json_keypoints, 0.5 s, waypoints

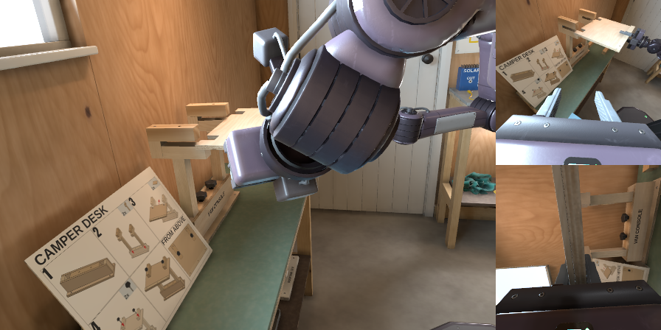R 568 -173 325, 99 -10 1, 1 -1 -100, 19. L 576 428 439, 35 -77 -53, -91 -42 0, 60. Base. Camera 511 827 609, 19 -91 -37, -98 -17 -9
{"right": {"points": [448.4, -160.9, 323.6, 567.6, -172.9, 344.3, 567.9, -173.1, 304.9]}, "left": {"points": [533.3, 520.0, 502.4, 539.4, 410.8, 438.8, 612.1, 444.4, 438.5]}, "base": [0.0, 0.0, 0.000]}

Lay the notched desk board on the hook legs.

{"right": {"points": [549.6, -169.6, 319.3, 668.7, -181.5, 333.1, 669.3, -181.9, 313.1]}, "left": {"points": [530.7, 521.6, 502.9, 536.9, 412.4, 439.4, 609.6, 446.0, 439.2]}, "base": [-0.7, 0.3, 0.001]}
